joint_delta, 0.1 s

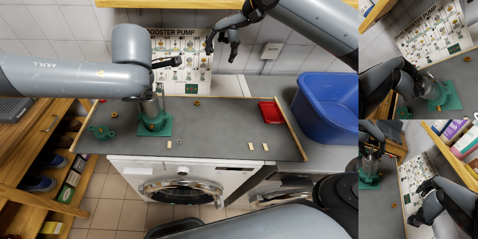R joints 52 82 -30 112 93 -71 8, 583 -256 276, 0 -1 -100, 81 58 -1, 67, tips 16 5 124, 27 88 125, 6 89 125, -13 41 67. L joints 98 55 -87 126 63 -80 101, 526 3 206, 0 0 -100, -100 -8 1, 17, tips 16 -29 123, 25 -63 125, 6 -62 124, -13 -41 63. Torso joints 648. Base. Head -12 52. Camera 124 -16 546, 61 -13 -78, -21 -98 0

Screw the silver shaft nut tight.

R500500500501500500500501t500499500i500500500m500500500r500500500 L489523504510490545433485t502488497i499508498m500505498r500500498 B500500500
